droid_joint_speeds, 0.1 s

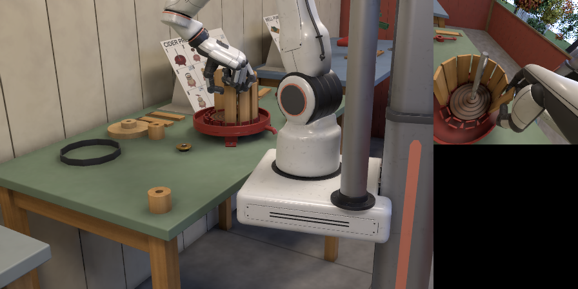R joints 27 9 114 -62 101 119, 350 -305 914, 2 -15 -99, -96 -27 3, 19, tips 24 38 154, 24 93 157, 9 64 89, -15 60 80, -31 59 72. Torso joints 421. Base. Camera -122 1125 1302, 32 -88 -34, -94 -33 -3

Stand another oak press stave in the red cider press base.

[-0.01, -0.01, 0.04, 0.02, -0.03, 0.04, 0.84, 0.000, 0.000, 0.000, 0.000, 0.013, 0.001, 0.000, 0.000, 0.000, 0.000, 0.000, 0.000, 0.000, 0.000, 0.000, 0.000, 0.000, 0.000, 0.00]
